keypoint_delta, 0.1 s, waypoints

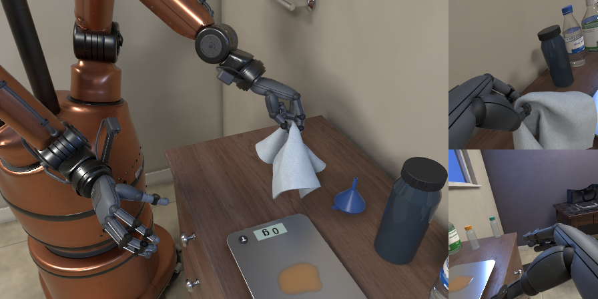R -107 447 408, 90 42 -10, -3 -17 -99, 81, tips 13 -10 103, 18 89 104, 3 90 105, -11 90 102. L 117 425 608, 16 88 -45, -98 18 0, 0, tips 14 -47 98, 13 -58 106, 5 -38 53, -9 -36 47. Camera 1442, -1 61 79, 100 1 0

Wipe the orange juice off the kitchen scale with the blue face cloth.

R501500500 L518499405503495490501490483t504478485i506537479m500500500r500500500
